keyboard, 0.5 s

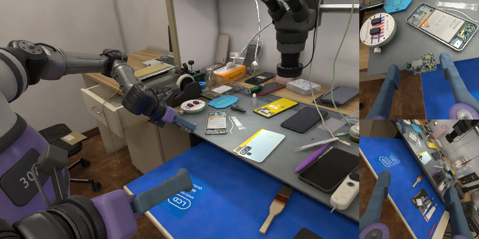R -76 255 277, 41 41 81, 87 -43 -23, 100. L -45 427 781, 54 70 47, 65 0 -76, 74. Camera 455, -6 47 88, 99 13 0

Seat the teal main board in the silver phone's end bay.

L> a1 f14 s1 x18
